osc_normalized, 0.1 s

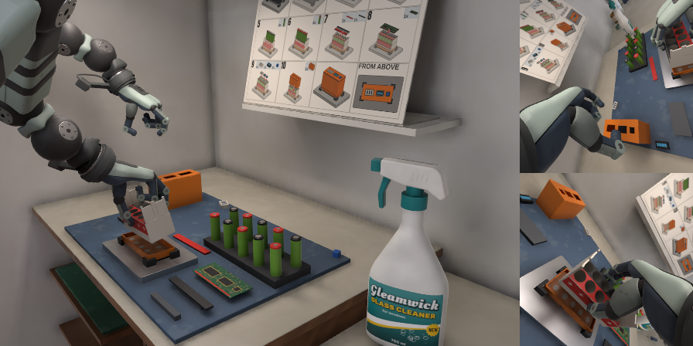R 448 51 93, 19 -6 -98, 98 7 19, 42, tips 13 11 104, 20 65 105, 5 65 105, -8 36 47. L 545 263 186, 0 0 -100, -70 71 0, 31, tips 12 -9 91, 13 -70 92, 5 -37 62, -8 -34 55. Base. Camera 192 -672 378, 55 79 -28, 81 -58 -2

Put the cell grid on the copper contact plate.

[0.000, 0.000, 0.000, 0.000, 0.000, 0.000, 0.34, 0.000, 0.000, 0.000, 0.000, 0.000, 0.000, 0.000, 0.000, 0.000, 0.000, 0.000, 0.000, 0.000, 0.000, 0.000, 0.000, 0.000, 0.000, 0.22, 0.000, 0.000, 0.000, 0.000, 0.000, 0.000, 0.000, 0.000, 0.000, 0.000, 0.000, 0.000, 0.000, 0.000, 0.000]
